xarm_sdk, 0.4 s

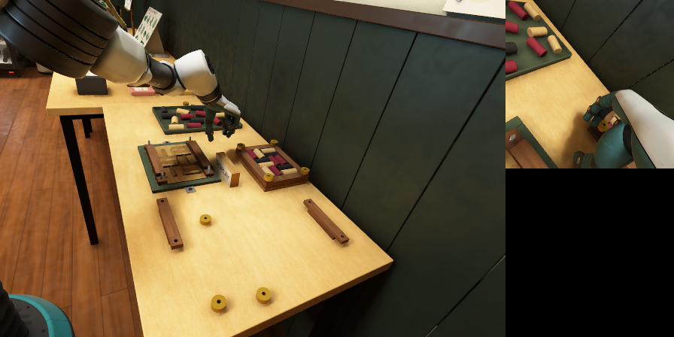R 331 -687 74, 0 0 -100, 63 -78 0, 45, tips 15 17 125, 24 77 126, 7 77 126, -9 40 66, -21 39 59. Base. Camera -394 -629 430, 82 -20 -53, -14 -98 15
arm.set_servo_cartesian([330.5, -687.1, 74.3, 179.8, -0.2, 38.9])
arm.set_gripper_position(397)
arm.move_thumb(14.8, 16.8, 124.7)
arm.move_index(23.8, 76.7, 125.7)
arm.move_middle(6.6, 76.7, 125.5)
arm.move_ring(-9.5, 40.1, 65.6)
arm.move_little(-20.9, 38.7, 59.3)
base.move(0.0, 0.0, 0.0)

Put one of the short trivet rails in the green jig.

arm.set_servo_cartesian([330.5, -685.6, 75.3, 179.8, -0.2, 38.9])
arm.set_gripper_position(401)
arm.move_thumb(14.6, 16.6, 124.7)
arm.move_index(23.8, 77.4, 125.5)
arm.move_middle(6.6, 76.8, 125.5)
arm.move_ring(-9.5, 40.3, 65.2)
arm.move_little(-20.7, 38.6, 59.2)
base.move(-0.1, -23.9, -2.9)
